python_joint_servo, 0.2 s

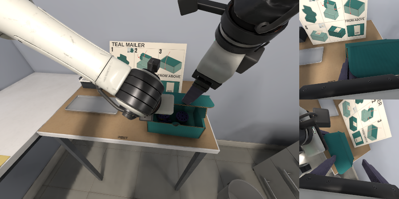R joints 139 29 -104 115 -78 77 21, 446 -76 253, 52 4 -85, 76 -47 44, 108. L joints 130 17 -117 127 -105 69 115, 451 58 122, 62 2 -78, 5 -100 1, 2. Torso joints 312. Head 10 41. Camera 153 14 436, 74 13 -66, 17 -99 0
right.servo_j([2.431, 0.510, -1.823, 2.016, -1.356, 1.335, 0.367])
right.gripper.move(0.108)
left.servo_j([2.275, 0.298, -2.045, 2.216, -1.828, 1.202, 2.006])
left.gripper.move(0.002)
torso.move(0.312)
head.move(0.169, 0.722)

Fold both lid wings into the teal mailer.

right.servo_j([2.429, 0.508, -1.820, 2.030, -1.336, 1.341, 0.365])
right.gripper.move(0.110)
left.servo_j([2.272, 0.305, -2.038, 2.175, -1.762, 1.199, 1.957])
left.gripper.move(0.000)
